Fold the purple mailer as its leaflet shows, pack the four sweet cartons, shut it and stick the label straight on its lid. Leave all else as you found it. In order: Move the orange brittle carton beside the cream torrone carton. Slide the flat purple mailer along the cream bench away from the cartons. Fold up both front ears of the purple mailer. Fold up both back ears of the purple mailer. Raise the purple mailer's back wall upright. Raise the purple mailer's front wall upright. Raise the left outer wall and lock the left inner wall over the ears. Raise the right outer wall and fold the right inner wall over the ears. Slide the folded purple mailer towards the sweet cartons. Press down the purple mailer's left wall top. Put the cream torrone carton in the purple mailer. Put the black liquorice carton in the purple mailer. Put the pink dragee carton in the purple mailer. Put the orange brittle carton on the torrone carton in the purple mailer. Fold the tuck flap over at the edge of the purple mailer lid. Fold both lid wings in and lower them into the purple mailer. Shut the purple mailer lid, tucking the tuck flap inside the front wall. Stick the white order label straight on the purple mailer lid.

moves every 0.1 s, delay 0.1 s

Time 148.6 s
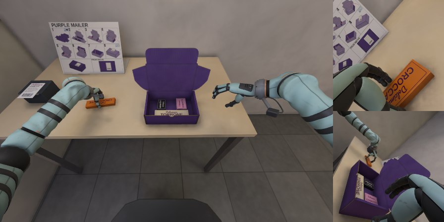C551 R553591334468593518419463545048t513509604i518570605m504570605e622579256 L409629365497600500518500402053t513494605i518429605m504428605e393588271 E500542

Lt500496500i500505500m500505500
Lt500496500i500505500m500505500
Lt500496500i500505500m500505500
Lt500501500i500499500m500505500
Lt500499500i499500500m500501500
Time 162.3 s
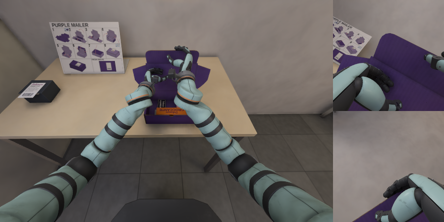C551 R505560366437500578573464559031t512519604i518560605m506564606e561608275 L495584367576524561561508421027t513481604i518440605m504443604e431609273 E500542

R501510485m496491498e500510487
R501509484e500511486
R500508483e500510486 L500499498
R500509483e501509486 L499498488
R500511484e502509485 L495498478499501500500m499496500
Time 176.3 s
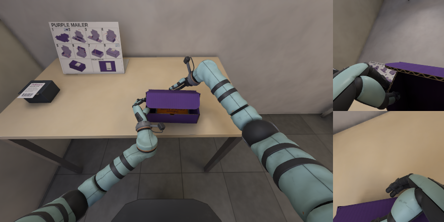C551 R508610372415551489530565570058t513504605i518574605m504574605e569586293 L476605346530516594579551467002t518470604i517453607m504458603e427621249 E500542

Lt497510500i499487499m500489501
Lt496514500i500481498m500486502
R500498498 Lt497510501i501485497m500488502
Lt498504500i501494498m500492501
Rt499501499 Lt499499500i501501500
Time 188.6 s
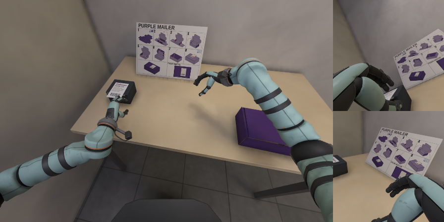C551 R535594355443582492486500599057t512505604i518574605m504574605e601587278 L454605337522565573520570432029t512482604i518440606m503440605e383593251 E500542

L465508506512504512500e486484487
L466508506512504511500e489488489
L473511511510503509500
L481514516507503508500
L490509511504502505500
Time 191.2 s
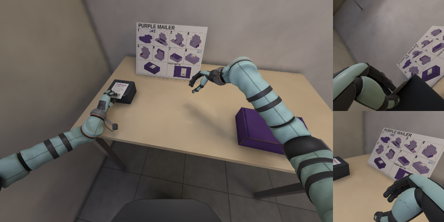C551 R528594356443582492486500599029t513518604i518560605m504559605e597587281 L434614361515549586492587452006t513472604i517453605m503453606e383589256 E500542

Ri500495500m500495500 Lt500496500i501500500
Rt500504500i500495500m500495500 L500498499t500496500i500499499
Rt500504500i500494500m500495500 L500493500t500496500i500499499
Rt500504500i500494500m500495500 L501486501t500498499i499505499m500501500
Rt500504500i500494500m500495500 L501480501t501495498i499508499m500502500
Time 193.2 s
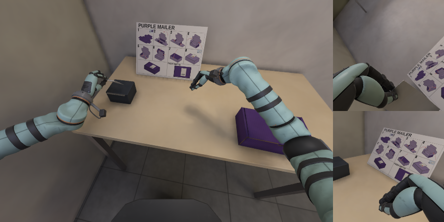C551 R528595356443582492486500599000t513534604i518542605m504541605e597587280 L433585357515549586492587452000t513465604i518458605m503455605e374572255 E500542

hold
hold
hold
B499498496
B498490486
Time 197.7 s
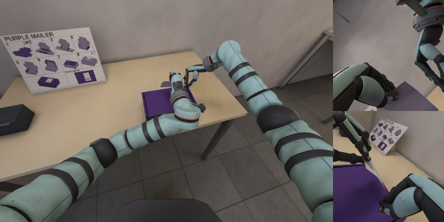C552 R523599365472591468425500566000t512533604i518540605m504541605e576574296 L506585354480557579513582444000t513466604i518458605m504455604e449599283 E500542

hold
L500499500
L499499500
hold
hold
hold
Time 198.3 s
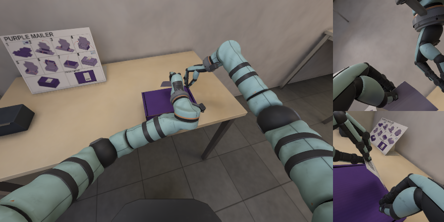C552 R523599365472591468425500566000t512533604i518540605m504541605e576574296 L506585355481557580513582444000t513466604i518458605m504455604e449599283 E500542

L500508499502495494500
L502517499503491490500
L502517498502494493500
L501514496501497498500
Rt500503499 L501512492503499500500
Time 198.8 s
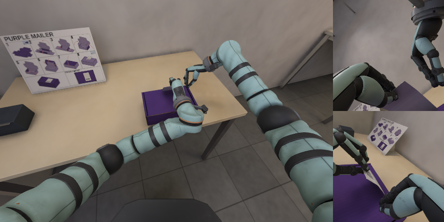C552 R523599365472591468425500566000t512533604i518540605m504541605e576574296 L506592354479557579526582448000t513466604i518458605m504455604e454602279 E500542

L501512488504500501500
L501513487504500501500
R496499498501501499500 L502513488504500501500e498505495
R481503494503507497500 L502514489504500501500t502492497i498508497m500502500e499504496
R465508490504514494500 L501514490504500501500
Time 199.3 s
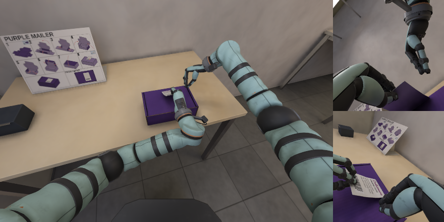C552 R522599365472591470426500568000t512533604i518540605m504541605e576574296 L508599349478551583524586454000t513466604i518458605m504455604e454605275 E500542

R457510487505517494500 L500514492503500500500
R459509488506516495500 L500513494502500500500
R474504492504509497500 L500512495502500501500
R491502496501503499500 L500512496502500501500
R499507497 L500507498
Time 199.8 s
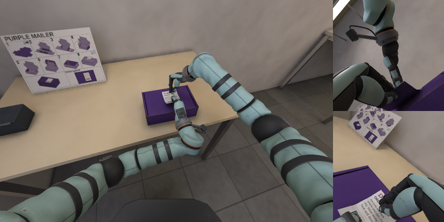C551 R505604360475595484444500583000t512533604i518540605m504541605e575581294 L509607346477546586523588459000t513466604i516458605m504456605e454608272 E500542

R501513496500500499500t501504499
R501515496501500499500
R500514496
R500509497
R500507498
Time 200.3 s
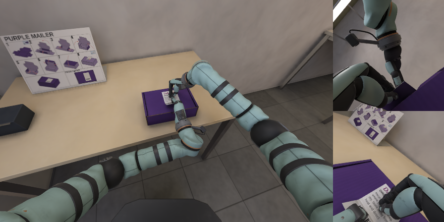C551 R505611359475596485445499583000t512533604i518541605m504540604e575585292 L509609346477545586523588460000t513466604i516458605m504455605e454609271 E500542

hold
R501506498
Rt501507497i500497498m500500501
Rt501511496i499495498m500499501 Li501507497m500502498
Lt501493498i501505498m500501499
Ri499496498 Lt500498500i500502500
Lt500501500i499500500m500500501
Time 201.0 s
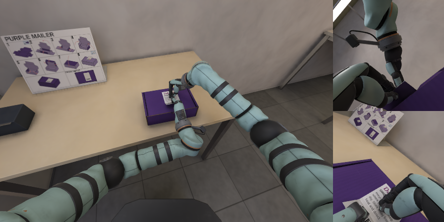C551 R505611360476596485445499583000t512534604i518539604m504539602e575585292 L509609346477545586523588460000t514467604i518458605m504455604e454609271 E500542

Rt502511497i499495498 Lt500502500i499499500m500499500
L500499499t500502500i499498500m500498500
Lt500502500i499495501m500497500
Lt500505499i499488501m500494500
Lt500506499i500486500
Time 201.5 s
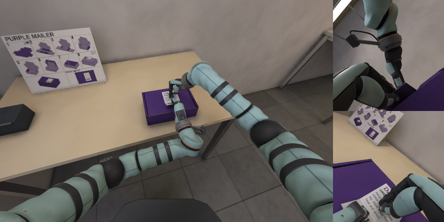C551 R505611360476596485445499583000t512534604i518540605m504539603e575585292 L509609346477545586523588460002t513470605i516458605m504453605e454609271 E500542

Lt500506500i501491500m500496501
Lt500505500i501497499
L500498498i501500500
L501498493
L503498487
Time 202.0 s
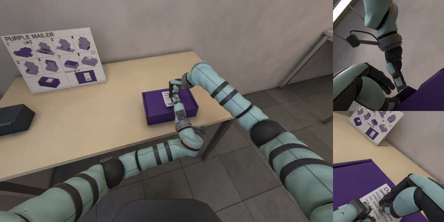C551 R505611360476596485445499583000t512534604i518540605m504538603e575585292 L509609346477545586523588460016t513476604i517448605m504448606e454609271 E500542

L505497483t499501500
L506497480
L505497480e501504494
L505497481t499500500e500501497
L504497487e501500499
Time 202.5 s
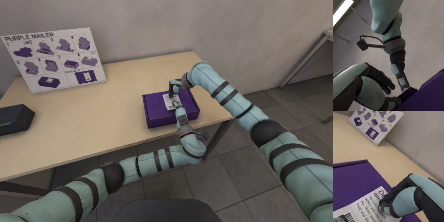C551 R505611359476596484445500583000t514533605i518540605m504537603e575585292 L510608338477545586523589460016t513476605i517448605m504448606e454611268 E500542

Rt500508497i500496498m500500501 Lt499498500
Lt500497500
hold
Ri499497499
hold
hold
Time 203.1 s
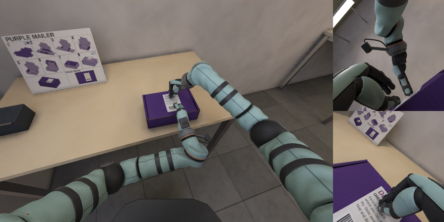C551 R505611360476596484445499583000t513532605i518539604m504536603e575585293 L511608337477545586523589460014t513474605i517448605m504448606e455611268 E500542

L499500501
hold
hold
hold
L486496487
R500505500 L473493474
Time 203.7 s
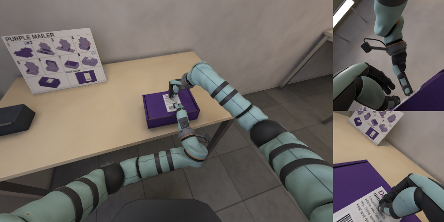C551 R505611360476596484445499583000t514533605i518540605m504536603e575585293 L511608337477545586523589460013t513474605i517448605m504448606e454611268 E500542

R501500500499500501500 L468492470500501500500
R502495502498500502500 L467492473499502500500
R501495507498500503500t501509497m500503501 L466491480496504501500e460503494
R499497510t501510497 L466489486493507502500e455496500
R499501506500500501500t501510497i499495498m500501500 L465488489491510503500e452492501
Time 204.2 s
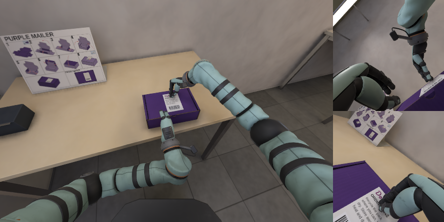C552 R505610361473595482445500583000t513534604i518540605m504538604e574584292 L495605323481549585521587455013t513474605i517448605m504448606e435617261 E500542

R500504500t501511496i499494497 L465488490490511503500e451488500
R501499494m500499500 L466488491490511503500e451484499
R502494488501500499500i499493497 L469489493491510503500e455482497
R505494477502500497500t501506498i499495499m500500501 L481493496495506502500e473487498
R508497465503500495500t501502499i500498499m500501501
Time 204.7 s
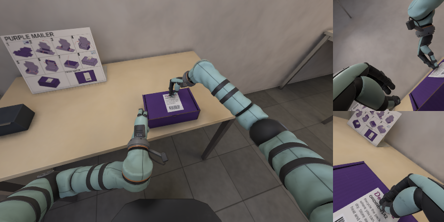C551 R506610361473594482445500583000t512536604i518541605m504539604e575584292 L479600318494562578507579438013t513474605i517448605m504448606e409610260 E500542

R510499460503500494500e523512484
R509501462503500495500t500502499
R505505476
R502507491500499499500
R500496498i500501500
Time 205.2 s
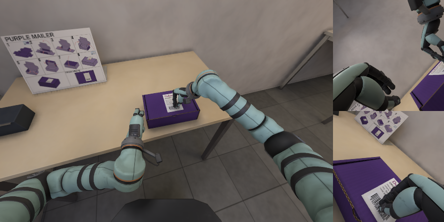C551 R510611344480597488445499584000t512533604i518540605m504540604e586590285 L475599318496564577504577436013t513474605i517448605m504448606e406609260 E500542

R500485499499500499500
R500486499
R500494499 L500498498
hold
R500498499t500503498i501501500
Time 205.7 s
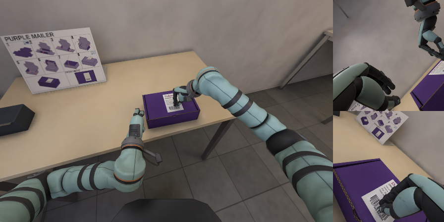C551 R510607343481597488445500583000t512533604i518540605m504540605e587588286 L475599317496564577504577436013t513474605i517448605m504448606e407609260 E500542

hold
hold
Rt500503499
R500499500 L501499498
hold
R500499499
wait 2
R518488500t500499500i501505501m499504501 Lt500505500i500495500m499494500
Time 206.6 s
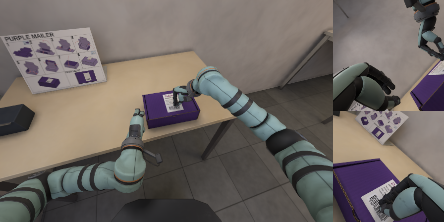C551 R510607343481597488445500583000t512533604i518540605m504540605e586588286 L476599317496564577504577436013t513474605i517448605m504448606e407609260 E500542

R537478501t500485502i502519504m499515503 Lt500511500i500489500m499489500
R544474500t500469501i502535503m499530502 Lt500516500i500484500m500484500
R544474500t500466500i500538500m500531500 Lt500518500i500482500m500482500
R543475501t500476499i499527498 Lt500519500i500482500m500482500
R540477501i498516497m501516498e521487491 L499498499i500487500m500487500
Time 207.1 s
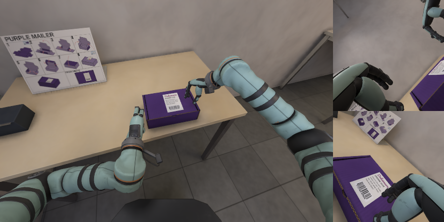C551 R527597344481597488445500583044t512509606i520566609m503565607e599581283 L476599317496564577504577436043t513488605i517432606m503433606e406609260 E500542

R524485500t501496499i499508497 Lm500492499
R507494499i499506498
Rt501500500i500504498m500502500
Rt500501500i500503498
Ri500503498
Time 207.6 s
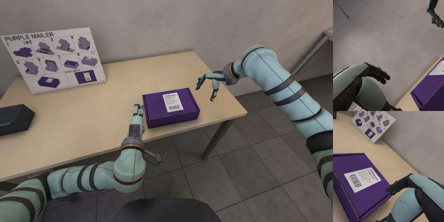C551 R538591344481597488445500583070t512497604i518578607m504581605e605577280 L475599317495564577504577436069t513502605i517420606m503419605e407609260 E500542

Ri500503498
R490503502501501500500i500503498
R473510506502502500500i500503498
R461515509503502499500i500504498
R457517509503502499500i500504498
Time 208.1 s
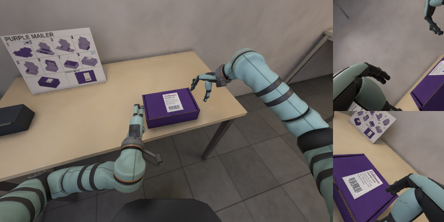C551 R531595347481598489446499584068t512498604i518577607m504581605e601579283 L475599317495564577504577436070t513502605i517420606m503419605e406609260 E500542

R457517509504503500500i500504498 L499499499
R457516509504503500500i500504498
R463517507503502500500i500503498
R474519505503502500500i500503498
R485518503i500503498e484514498
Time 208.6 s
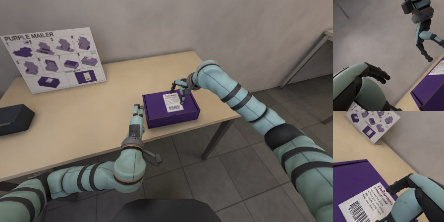C551 R510605352482598495450495586068t512498604i517577607m504581605e585585289 L476599317495564577504577436070t513502605i517420606m503419605e407609260 E500542

R494516500i501504498
R500513499i501504498
R501510499i501504498
R501509498i500508498
Ri500505498
